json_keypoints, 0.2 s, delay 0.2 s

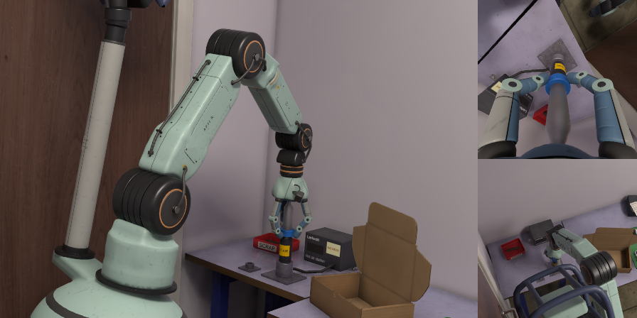R 449 168 125, 0 0 -100, -60 80 0, 31, tips 0 -23 146, 22 12 146, -20 12 146. Base. Camera -690 -1282 633, 55 82 -17, 83 -55 6
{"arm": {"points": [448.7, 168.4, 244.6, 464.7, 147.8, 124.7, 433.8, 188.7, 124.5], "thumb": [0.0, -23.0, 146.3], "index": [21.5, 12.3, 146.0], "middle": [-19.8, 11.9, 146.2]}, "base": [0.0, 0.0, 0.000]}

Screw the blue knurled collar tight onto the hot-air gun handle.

{"arm": {"points": [447.4, 169.1, 244.3, 443.8, 150.8, 124.4, 451.8, 186.1, 124.2], "thumb": [0.0, -1.8, 135.9], "index": [-4.3, -2.5, 130.7], "middle": [5.8, -3.4, 129.9]}, "base": [-0.1, 0.1, 0.000]}
